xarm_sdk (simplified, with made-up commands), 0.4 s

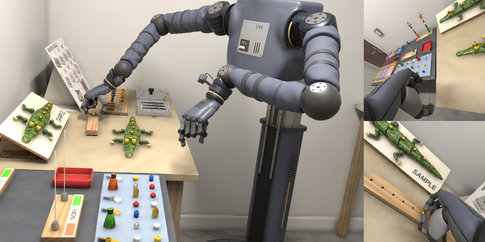R 481 -468 24, 3 -2 -100, 90 -44 4, 1, tips 17 34 106, 18 57 108, 7 43 65, -10 41 58, -21 41 53. L 420 99 103, 0 0 -100, -100 0 0, 34, tips 15 -13 124, 15 -80 125, 6 -43 74, -10 -41 66, -21 -39 60. Base. Camera 1177 1019 527, -58 -76 -29, -81 59 9
right.set_servo_cartesian([480.9, -467.7, 24.4, 177.9, 0.0, 63.7])
right.set_gripper_position(12)
right.move_thumb(17.5, 34.0, 106.0)
right.move_index(18.4, 57.2, 107.8)
right.move_middle(6.5, 43.4, 65.3)
right.move_ring(-9.6, 40.9, 57.9)
right.move_little(-21.3, 40.5, 52.6)
left.set_servo_cartesian([420.5, 99.4, 103.0, 179.9, 0.0, -89.9])
left.set_gripper_position(301)
left.move_thumb(15.3, -12.7, 124.1)
left.move_index(15.1, -80.2, 125.5)
left.move_middle(6.3, -43.2, 73.9)
left.move_ring(-9.8, -40.6, 66.2)
left.move_little(-21.1, -39.0, 59.5)
base.move(0.0, 0.0, 0.0)

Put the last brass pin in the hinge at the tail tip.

right.set_servo_cartesian([462.7, -456.7, 44.7, 177.9, 0.0, 63.5])
right.set_gripper_position(0)
right.move_thumb(17.7, 39.6, 103.5)
right.move_index(19.6, 50.8, 104.2)
right.move_middle(6.5, 43.9, 63.6)
right.move_ring(-10.2, 41.7, 56.6)
right.move_little(-21.3, 41.3, 51.7)
left.set_servo_cartesian([420.4, 99.6, 103.2, 179.9, 0.0, -89.9])
left.move_thumb(15.0, -12.5, 124.1)
left.move_index(14.7, -80.4, 125.4)
left.move_middle(6.3, -43.7, 73.4)
left.move_ring(-9.9, -40.6, 65.7)
left.move_little(-21.5, -38.7, 59.0)
